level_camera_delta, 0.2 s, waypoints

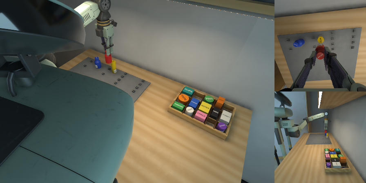R -167 492 807, -1 100 0, 79 0 -61, 22. Base. Camera 677, 0 71 70, 100 0 0

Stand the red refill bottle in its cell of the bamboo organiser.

R552500478499500499491 B500500500
